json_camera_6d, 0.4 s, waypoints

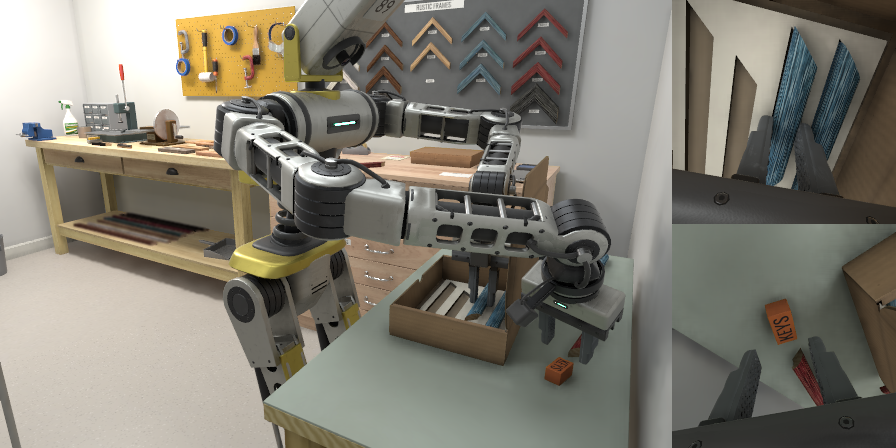R 326 169 664, 25 76 60, -65 -33 69, 44. L 276 138 885, 3 96 28, 86 12 -50, 21. Base. Camera 417, -1 -96 -29
{"right": {"position": [0.326, 0.169, 0.664], "rotation": [-0.720, 0.556, -0.416, -0.649, -0.326, 0.687], "gripper": 0.044}, "left": {"position": [0.276, 0.138, 0.885], "rotation": [0.514, -0.258, 0.818, 0.857, 0.123, -0.500], "gripper": 0.021}, "base": [0.000, 0.000, 0.000]}

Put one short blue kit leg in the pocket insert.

{"right": {"position": [0.326, 0.168, 0.664], "rotation": [-0.717, 0.555, -0.422, -0.651, -0.317, 0.689], "gripper": 0.044}, "left": {"position": [0.271, 0.133, 0.886], "rotation": [0.519, -0.272, 0.810, 0.841, -0.008, -0.541], "gripper": 0.000}, "base": [0.000, 0.000, 0.001]}
